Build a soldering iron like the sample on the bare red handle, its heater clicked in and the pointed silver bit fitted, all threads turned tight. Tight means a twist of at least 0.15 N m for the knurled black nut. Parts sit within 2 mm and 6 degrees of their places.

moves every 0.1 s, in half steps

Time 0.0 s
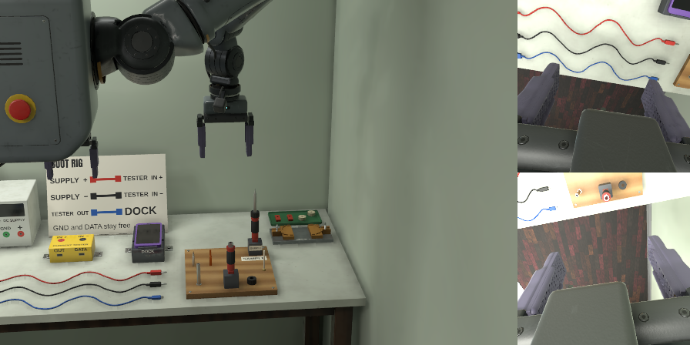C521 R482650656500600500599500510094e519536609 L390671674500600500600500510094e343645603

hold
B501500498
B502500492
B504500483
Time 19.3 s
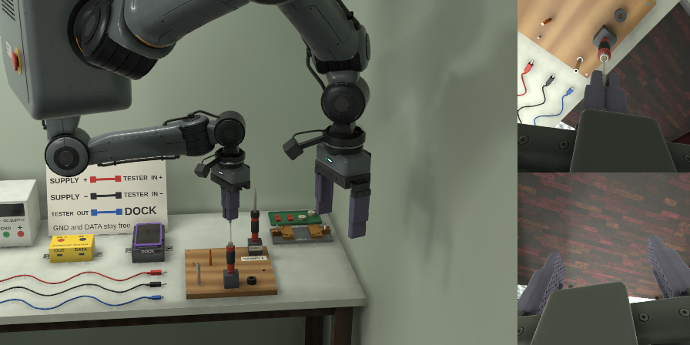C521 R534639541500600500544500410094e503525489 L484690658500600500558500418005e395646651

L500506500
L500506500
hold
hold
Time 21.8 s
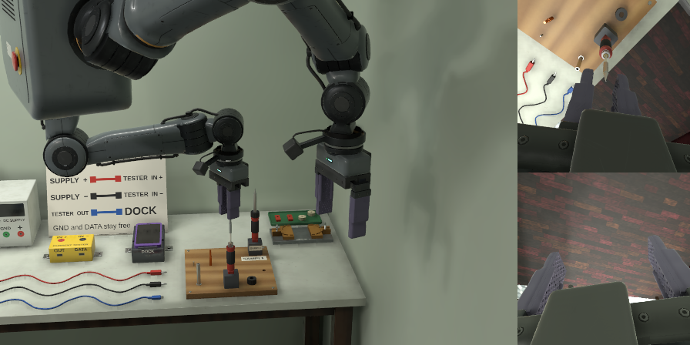C521 R534639541500600500544500410094e503525489 L483687658501600500558500418024e394646651

L447482501
L431518502
L433556503
L447582501
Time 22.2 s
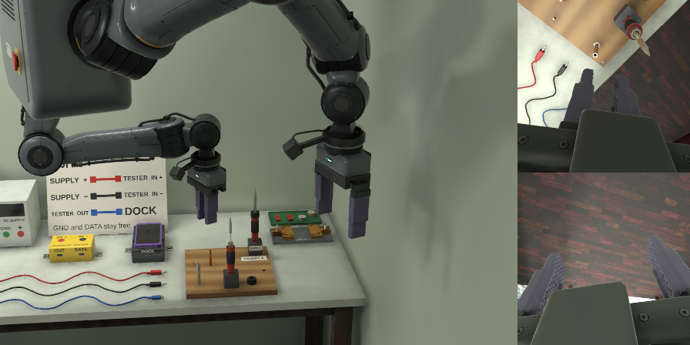C521 R534639541500600500544500410094e503525489 L469694659500600500558500418024e381645650

L465594502
L480592501
L490582500
L496562501
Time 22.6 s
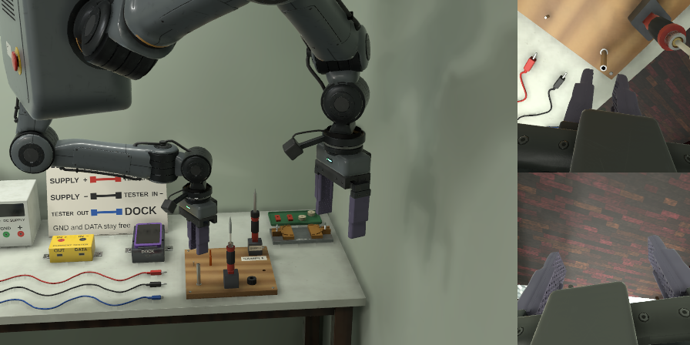C521 R534639541500600500544500410094e503525489 L465714659500600500558500418024e376644652

L498538502
L500520500
L500508500
L500502500
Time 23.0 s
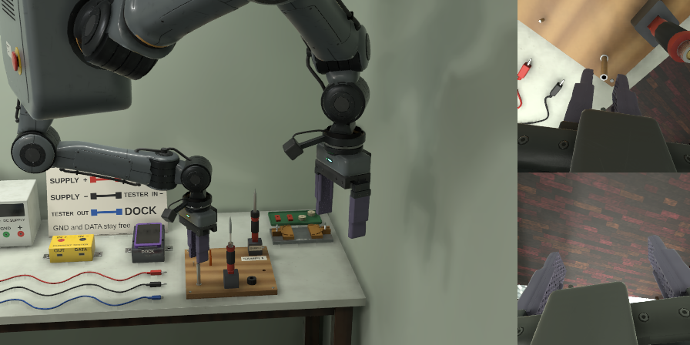C521 R534639541500600500544500410094e503525489 L465718659500600500558500418024e376645652

hold
hold
L500510500
L500522500
L500534498
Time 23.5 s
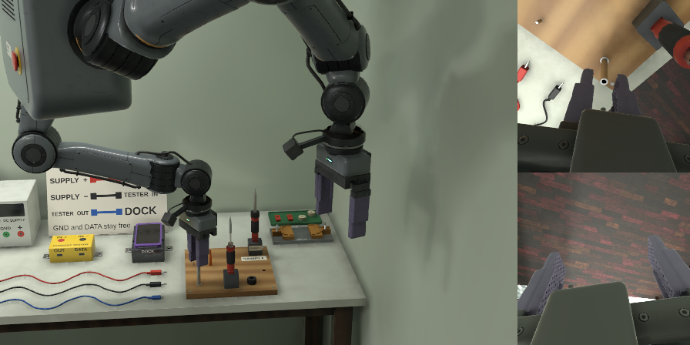C521 R534639541500600500544500410094e503525489 L465721659500600500558500418024e377645653

L500540498
L500532500
L500520500
hold
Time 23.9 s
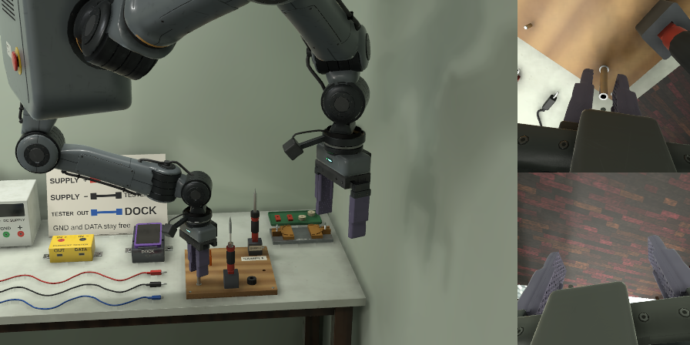C521 R534639541500600500544500410094e503525489 L465727659500600500558500418024e378645653

L500502500
L500500500500500500476
hold
hold
hold
